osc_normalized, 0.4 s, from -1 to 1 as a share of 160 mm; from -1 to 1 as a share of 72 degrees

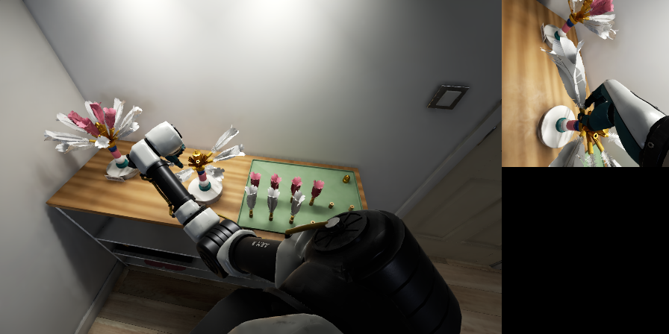R 604 -260 1020, -4 -23 -97, 99 -16 0, 0, tips 15 36 124, 16 57 126, 6 45 63, -10 42 56, -22 41 51. Base. Head -46 46. Camera 49 -61 1552, 48 -50 -72, -72 -70 0

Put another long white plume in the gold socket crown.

[-0.007, -0.029, -0.024, 0.000, 0.000, 0.000, 1.00, 0.000, 0.000, 0.000, 0.000, 0.000, 0.000, 0.000, 0.000, 0.000, 0.000, 0.000, 0.000, 0.000, 0.000, 0.000, 0.000, 0.000, 0.000, 0.000, 0.000]
